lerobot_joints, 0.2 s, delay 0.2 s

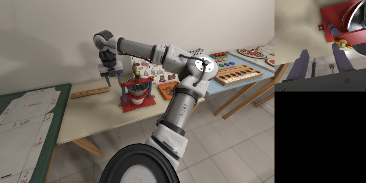R joints 38 111 -75 109 -66 96 -126, 649 156 221, 1 0 -100, 35 -94 0, 48. Torso joints 533. Camera 250 4 566, 70 4 -71, 5 -100 0
{"j1.pos": 38.4, "j2.pos": 111.1, "j3.pos": -75.3, "j4.pos": 109.0, "j5.pos": -65.6, "j6.pos": 95.9, "j7.pos": -125.9, "grip.pos": 44, "t1.pos": 532.9}

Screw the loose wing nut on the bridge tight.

{"j1.pos": 38.5, "j2.pos": 110.7, "j3.pos": -76.9, "j4.pos": 104.3, "j5.pos": -67.1, "j6.pos": 96.2, "j7.pos": -131.0, "grip.pos": 43, "t1.pos": 533.2}
